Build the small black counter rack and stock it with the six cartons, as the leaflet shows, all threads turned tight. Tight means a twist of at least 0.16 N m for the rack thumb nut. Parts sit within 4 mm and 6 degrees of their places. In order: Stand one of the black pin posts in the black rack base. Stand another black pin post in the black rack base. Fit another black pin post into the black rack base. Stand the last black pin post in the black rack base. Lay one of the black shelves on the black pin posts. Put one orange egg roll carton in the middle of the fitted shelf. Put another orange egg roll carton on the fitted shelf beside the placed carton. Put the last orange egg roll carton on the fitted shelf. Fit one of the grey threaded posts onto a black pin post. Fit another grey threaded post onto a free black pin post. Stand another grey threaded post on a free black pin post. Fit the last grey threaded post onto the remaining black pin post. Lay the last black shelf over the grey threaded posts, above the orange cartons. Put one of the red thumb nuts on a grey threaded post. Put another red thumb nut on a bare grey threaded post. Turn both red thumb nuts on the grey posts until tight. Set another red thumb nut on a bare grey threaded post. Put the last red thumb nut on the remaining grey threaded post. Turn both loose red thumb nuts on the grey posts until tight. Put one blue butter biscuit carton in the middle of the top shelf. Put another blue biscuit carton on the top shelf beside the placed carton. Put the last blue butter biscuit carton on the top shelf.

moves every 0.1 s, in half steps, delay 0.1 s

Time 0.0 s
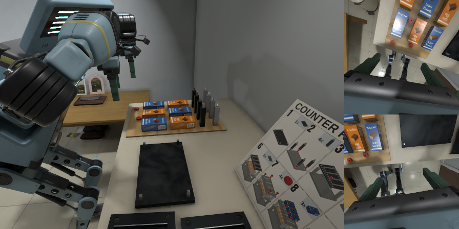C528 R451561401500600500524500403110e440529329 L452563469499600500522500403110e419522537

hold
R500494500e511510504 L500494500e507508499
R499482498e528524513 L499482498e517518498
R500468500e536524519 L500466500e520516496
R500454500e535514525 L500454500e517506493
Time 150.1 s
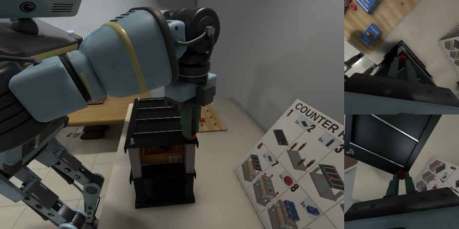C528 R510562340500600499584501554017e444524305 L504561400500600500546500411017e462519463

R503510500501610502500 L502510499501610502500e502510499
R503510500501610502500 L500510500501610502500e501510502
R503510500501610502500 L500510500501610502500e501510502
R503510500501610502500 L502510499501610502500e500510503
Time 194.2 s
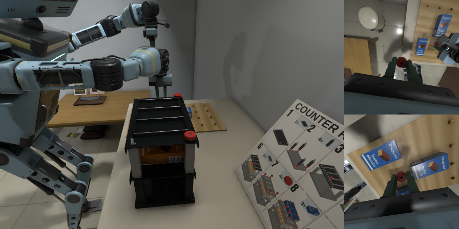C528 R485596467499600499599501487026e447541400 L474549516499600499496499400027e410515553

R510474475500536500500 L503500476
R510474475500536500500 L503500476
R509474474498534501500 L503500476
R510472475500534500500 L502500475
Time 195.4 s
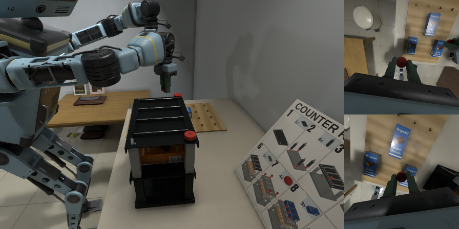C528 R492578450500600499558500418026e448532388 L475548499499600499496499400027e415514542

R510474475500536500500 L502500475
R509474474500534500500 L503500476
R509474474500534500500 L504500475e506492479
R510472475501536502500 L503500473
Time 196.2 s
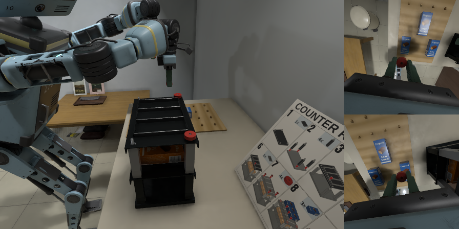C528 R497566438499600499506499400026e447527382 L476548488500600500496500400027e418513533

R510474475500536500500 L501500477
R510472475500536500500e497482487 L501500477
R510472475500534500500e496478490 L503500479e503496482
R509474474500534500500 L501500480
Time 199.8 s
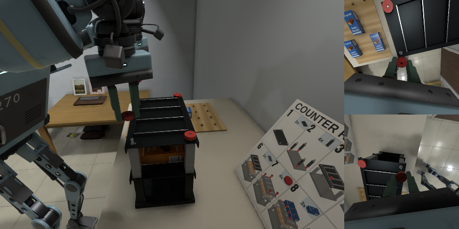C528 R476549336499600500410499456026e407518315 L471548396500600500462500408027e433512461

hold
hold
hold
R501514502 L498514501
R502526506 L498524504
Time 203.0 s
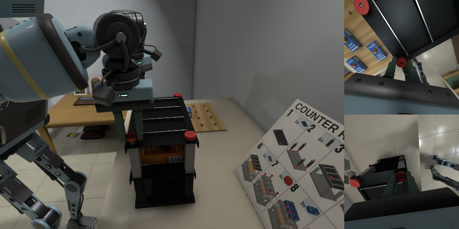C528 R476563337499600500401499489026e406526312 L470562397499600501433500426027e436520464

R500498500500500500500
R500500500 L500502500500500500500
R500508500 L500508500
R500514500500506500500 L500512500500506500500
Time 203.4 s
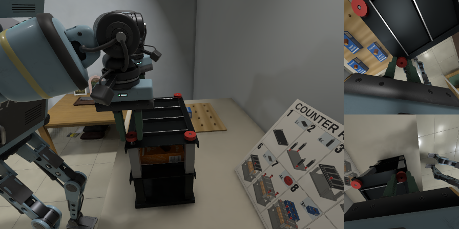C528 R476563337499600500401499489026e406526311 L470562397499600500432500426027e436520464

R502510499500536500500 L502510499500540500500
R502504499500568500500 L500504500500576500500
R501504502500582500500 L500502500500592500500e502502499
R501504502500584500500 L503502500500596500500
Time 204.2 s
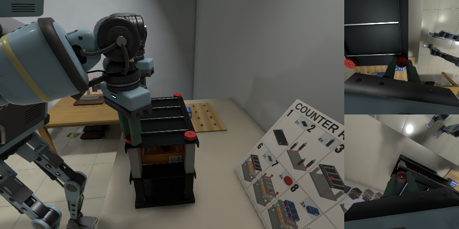C528 R476564337499600500434500576025e406527311 L470563397500600501403499525027e436522464

R502502499500502500500
hold
R502504499500500500510 L500502500500500500510
R502504499500500500509 L500502500500500500507
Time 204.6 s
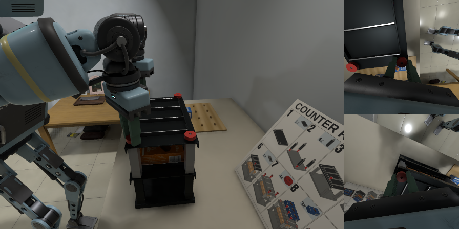C528 R476564337499600500436500576035e406527311 L470563397500600501404499527029e436522464

hold
hold
R498494501500496500500 L500496500500496500500
R498484501500484500500 L502486499500482500500
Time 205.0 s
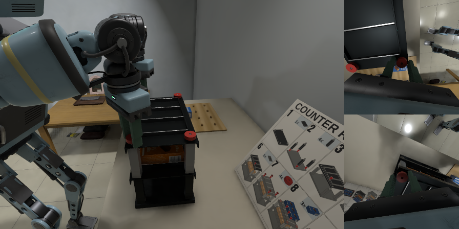C528 R476564337499600500435500576034e406527311 L470563397499600501403499526034e436522464

R500474500500472500500 L500476497500472500500
R500482500500478500500 L499482498500480500500
hold
hold
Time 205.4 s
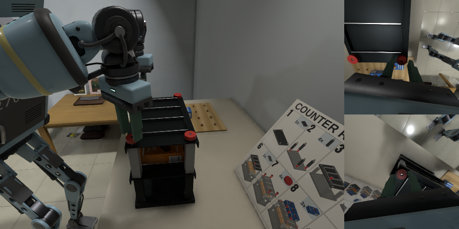C528 R476561337499600500425500566034e406525312 L470560396499600501401499512034e436520463

hold
R500500500500456500483 L500502500500466500483e498490501
R500500500500410500500 L500502500500434500500
R500500500500396500500 L500500500499424498500
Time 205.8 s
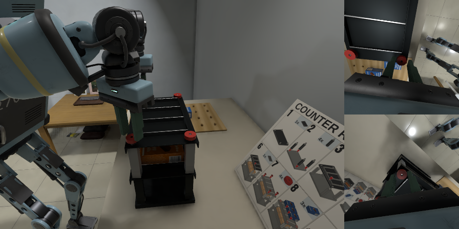C528 R476561337499600500407499538018e407525312 L470560396499600501401499488017e436519463

R500500500499394498500e497494497 L500500500499422498500
R500500500499394498500 L501502502500422500500
R499500498500394500500 L500502500500428500500
R500502500500394500500 L499510498500456500500
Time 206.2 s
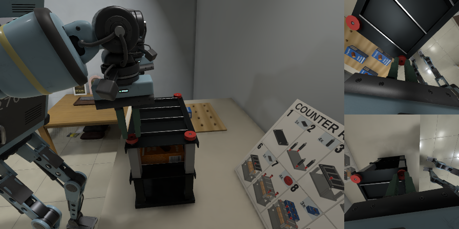C528 R476561337499600499409499459017e406525312 L470561397500600501424500435017e436519464

R500502500500394500500e500496500 L500514500500490500500
R500500500500394500500 L501514502500524500500
R502500499500394500500 L501514502501550502500
R503502500500394500500 L500514500501560502500e502504499
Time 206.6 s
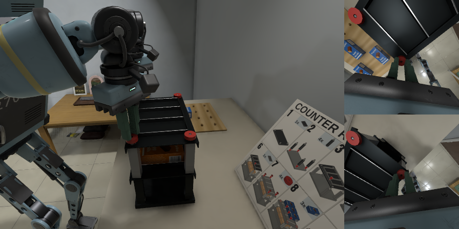C528 R476561337499600500467499406017e406525312 L470561397500600500417500445017e436520464

R503502500500394500500 L502514499501562502500e500504500
R501500502500394500500 L501514502500564500500e503508503
R500500500500394500500 L501514502500564500500e503506503
R502500499499394498500 L503514500501562502500
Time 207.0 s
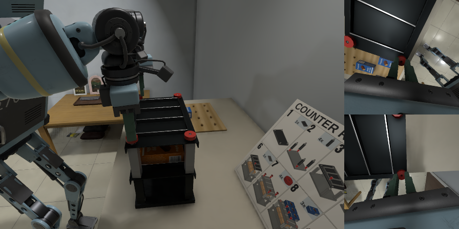C528 R476561337499600500546500411017e406525312 L470561397500600500401500488017e436520464

R502504499499400498500e496496495 L503514500503562500500
R503508500500440500500 L503514500502564499500
R503512500500486500500 L503514500500564500500
R503512500500538500500 L503514500500562500500
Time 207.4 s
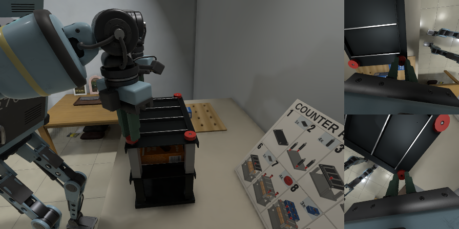C528 R476561337500600499581500441017e406525312 L470561397500600500406500534017e436521464

R503512500501580502500 L503514500500564500500
R503512500501598502500 L503514500501564502500
R503512500501602502500 L503514500501562502500
R503512500501602502500e499502498 L502514499500562500500e503502503
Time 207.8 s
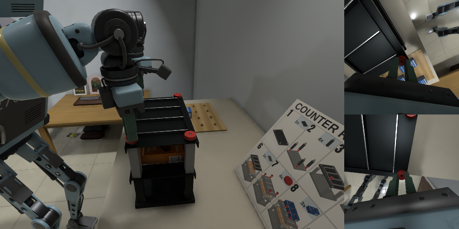C528 R476561337500600500527500404017e406526312 L470561397499600500431499572017e436522463

R503512500500600503500e496500498 L503514500500564500500
R503512500501600502500e503504500 L504514499500564500500
R504512499501602502500e499506498 L503514497501564502500
R502512499501602502500e500506497 L503514497501564502500
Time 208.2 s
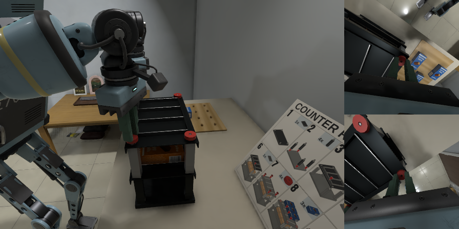C528 R476562337499600499454499411017e406525312 L470561397500600500471499596017e436521464

R502512499501602502500e500506497 L502514499500564500500
R504512499501602502500e499506498 L502514499500562500500
R504512499501602502500e499506498 L504514499500562500500
R502512499500600500500e499506496 L503514497501564502500
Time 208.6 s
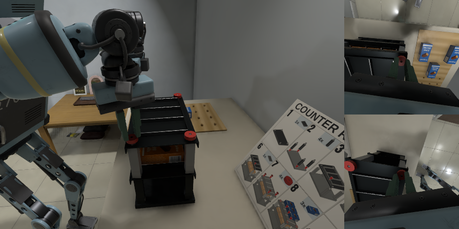C528 R476562337499600500405499468017e406525312 L470561397500600500517500598017e436522464

R502512499500600500500e499508496 L502514499501564502500
R503512497501602502500e497508497 L502514499500564500500
R503512497501602502500e503506500 L502514499500564500500
R502512499501602502500e500506497 L502514499501564502500
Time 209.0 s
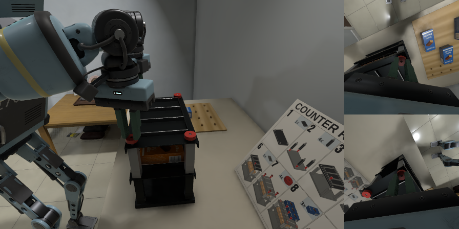C528 R476562337499600500409500541017e406526312 L470561397500600500560500580017e436522464

R502512499501594502500e500506497 L503514497501558502500
R502512499500560500500 L503514497501536502500
L502514499500514500500
hold
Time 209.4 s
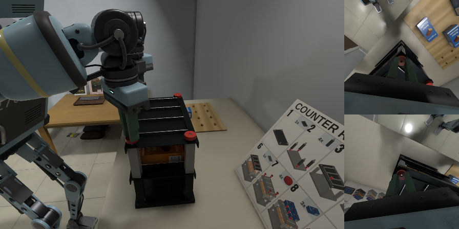C528 R476562337500600499435500576017e406526311 L470561397500600500579500561017e436522464

hold
R502504499500486503500 L502506499501486502500
R502498499500464503500 L502498499501466502500
R502496499500436500500 L502496499500436500500
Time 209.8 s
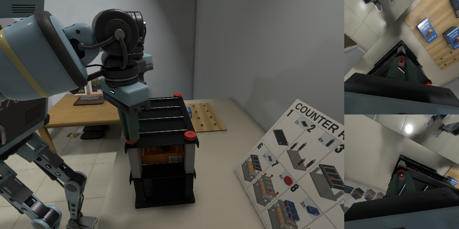C528 R476562337499600499426499567017e406526312 L470561397499600501571500570017e436522463

R500496500502410499500 L502496499499410498500e498494501
R500500500500398500500 L500500500500398500500
R500502500499394498500 L500500500500394500500
R500504500500394500500e499498498 L500504500500396500500e500496503
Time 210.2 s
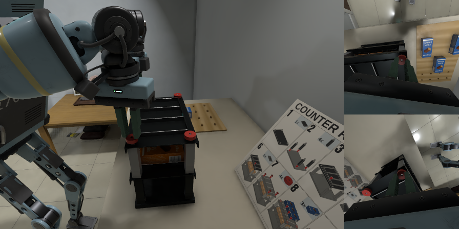C528 R476561337499600500400499500017e406526312 L470560397499600501505499600017e436522463

R502500499500396500500 L500500500500396500500
R500500500499396498500 L500500500500394500500
R498500501500394500500 L500500500500394500500e498496501
R500502500500394500500 L500502500500396500500
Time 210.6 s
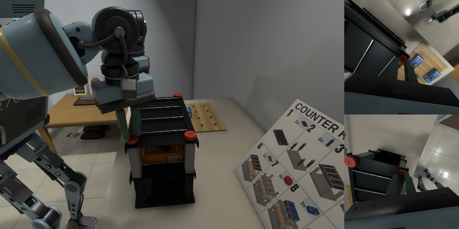C528 R476561337499600500431499428017e406525312 L470560396499600500432499573017e436521463

R500502500500394500500e501494502 L500500500500396500500
R500502500500396500500 L500502500500396500500
R500500500499396498500 L500500500500396500500e498494501
R500502500499396498500 L500502500500396500500
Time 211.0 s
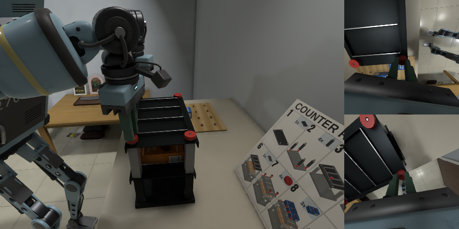C528 R476561337499600499504499400017e406525312 L470560396499600500400499503017e436520464

R500500500500396500500 L500500500500396500500
R500500500500396500500 L500502500500396500500e498492501
R500502500500396500500 L500500500500396500500
R500502500500394500500e501494502 L500500500500396500500
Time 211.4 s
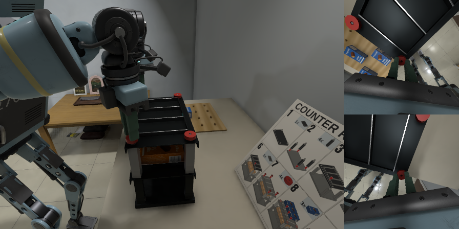C528 R476561337499600500574501433017e406525312 L470560396499600500428500430017e435518464

R500502500499394498500 L500502500500396500500
R500498500499396498500 L500500500500396500500
R500500500500396500500 L500500500500396500500e499490498
R501502502500394500500 L500502500500394500500
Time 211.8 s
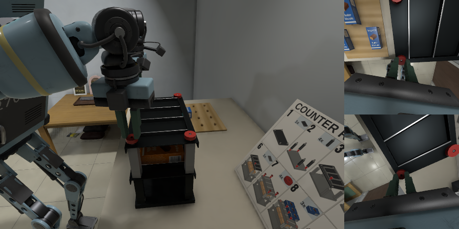C528 R476561337499600500600501507017e406525312 L470561397499600501500501400017e435518464

R500500500500394500500e496496498 L500500500499396498500
R500500500500396500500 L500500500500396500500
R502500499499396498500 L500500500500396500500e497490500
R500502500499394498500 L500500500500396500500
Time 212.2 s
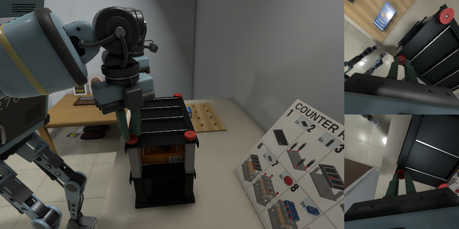C528 R476561337499600499564501577017e406524312 L470561396499600501572501430017e435516464

R500500500500394500500 L500500500500394500500
R500502500500396500500 L500500500500396500500
R500502500500404500500e499496498 L500502500499404498500e497490503
R500506500500440500500 L500506500499440498500
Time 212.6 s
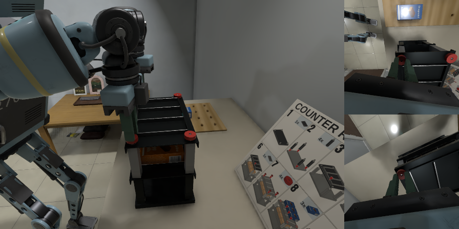C528 R476561337499600499492501600017e406525312 L470561396500600500600500500017e435515464

R500510500502486499500 L500512500500486500500
R500510500500542500500 L500510500501542502500
R502512499501586502500 L502510499501586502500
R503512500501606502500 L502510499500606500500e504510499
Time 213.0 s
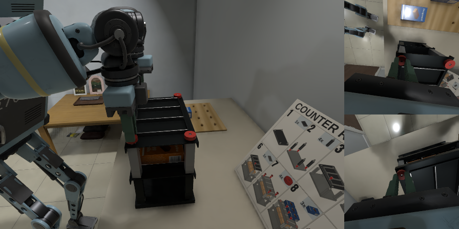C528 R476562337500600500515500599017e406525312 L470561397500600500597501477017e435516464

R500512500501610502500 L500510500500610500500e503506503
R500512500501610502500 L503510500500610500500e503510503
R503512500501610502500 L503510500501610502500e503514500
R503512500501610502500 L503510500501610502500e503512497
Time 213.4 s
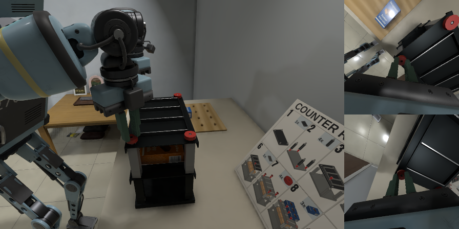C528 R476562337500600499588501548017e406525312 L470561397499600500541500409017e435517464

R501512502501610502500 L502510499500612500500e503508500
R503512500501610502500e497500497 L502510499500612500500
R503512500501610502500 L502510499500610500500
R503512500501610502500 L502510499501610502500
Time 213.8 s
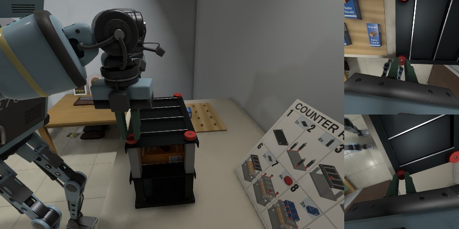C528 R476562337499600500598501478017e406525312 L470561397500600500470500405017e435518464

R503512500501610502500 L503510500501610502500
R503512500500610500500 L503510497500610500500e501508502
R503512500500612500500 L502510499500610500500e501504502
R503512500501612502500 L502510499500610500500e503508500
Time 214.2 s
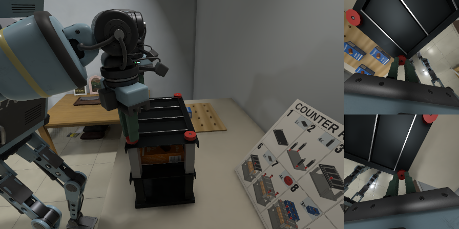C528 R476562337500600499550499413017e406526311 L470561397500600500410500457017e436519464

R504512499501610502500 L503510497501610502500e502510496
R503512500501610502500 L502510499501610502500e502510499
R503512500501610502500e499502498 L502510499500610500500e503508503
R502512499501610502500e499500498 L502510499500610500500e504508502
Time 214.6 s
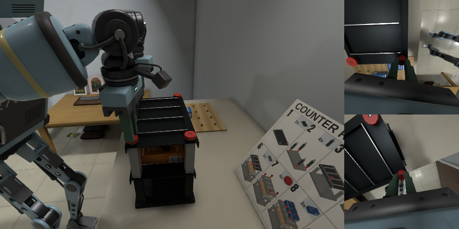C528 R476562337499600499470499405017e406526312 L470561397500600500407500537017e436520464

R503512500500610500500 L502510499501610502500e502510499
R503512497500610500500 L503510497501610502500e500510500
R503512497501610502500 L502510499500612500500e503510500
R503512497501610502500 L502510499500610500500e501506504
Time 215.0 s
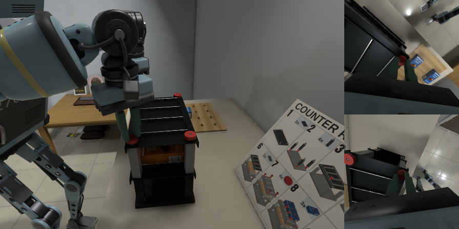C528 R476562337499600499410499457017e406525312 L470561397500600500464500593017e436521464

R502512499501610502500 L503510500501610502500e500506503
R502512499500610500500 L502510499501610502500e502508499
R502512499500610500500 L502510499500610500500e503508500
R502512499501612502500 L502510499500612500500e501506502
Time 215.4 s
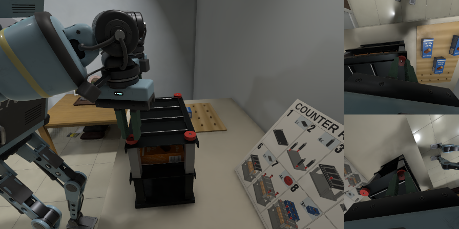C528 R476562337500600500407500536017e406526312 L470561397500600500544500590017e436522464

R502512499501604502500 L502510499501604502500
R502512499500564503500 L502510499501564502500
R502512499498524501500 L502510499500524500500
hold
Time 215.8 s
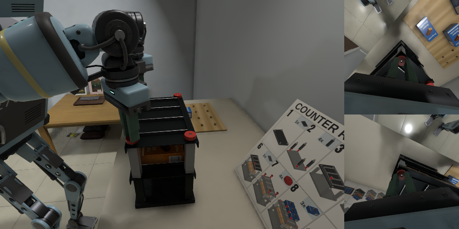C528 R476562337500600499435500576017e406526312 L470561397500600500581500559017e436522464

hold
R502504499501486502500 L502504499501486502500
R502498499501464502500 L502496499501464502500
R502496499500434500500 L502496499500434500500
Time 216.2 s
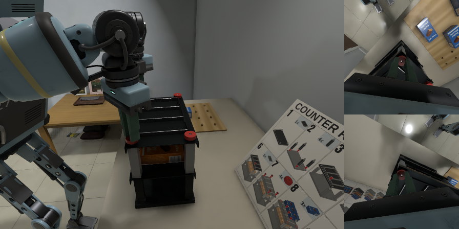C528 R477562337499600500426499567017e406526312 L470561397499600501573500569017e436522463

R500496500499410498500 L500496500499408498500e500494503
R498500501500398500500 L500500500500398500500
R500500500500396500500e496494498 L500500500500396500500
R500502500500394500500 L500502500500394500500
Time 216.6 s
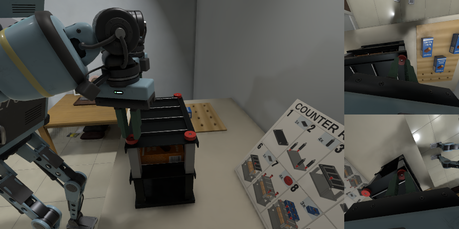C528 R477561337499600500400499499017e406525312 L470560396499600500507500600017e436521463

R499502498500394500500 L500502500500394500500e498494504
R500502500500396500500 L500502500500396500500
R500498500499396498500 L500500500500396500500
R500500500499396498500e499494498 L500500500500396500500e498494501
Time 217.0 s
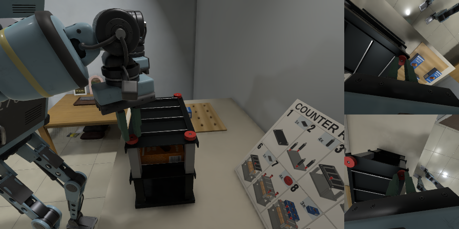C528 R476561337499600499439499421017e406526312 L470561396499600500426499567017e436521464

R500502500500396500500 L500500500500396500500
R500500500500396500500 L500500500500394500500
R500502500500396500500 L500502500500394500500e500498500
R500502500500396500500 L501500502500396500500
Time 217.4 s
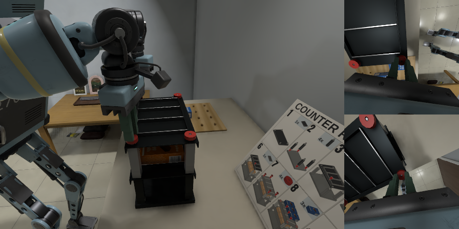C528 R476561337499600500504500400017e406525312 L470561396499600500400499503017e436520464

R500500500500394500500e500494500 L500500500500396500500e496492501
R500500500500394500500 L500500500500396500500
R500500500499396498500 L500500500500396500500
R500504500499396498500 L500502500500394500500
